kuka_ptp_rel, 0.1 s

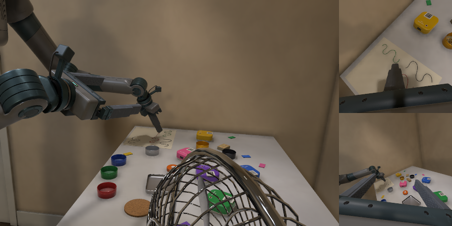R joints -22 16 16 138 -100 56 -25, 434 -183 337, 68 72 -15, 62 -67 -40, 128. L joints 24 30 -32 81 14 -69 52, 687 390 43, 45 22 -87, 43 -90 -1, 0. Torso joints 874. Base. Camera 379 -888 478, 26 93 -26, 97 -26 4

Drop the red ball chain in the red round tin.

L: PTP_REL {A1 0.56, A2 0.96, A3 0.06, A4 3.23, A5 0.95, A6 -3.13, A7 0.49}
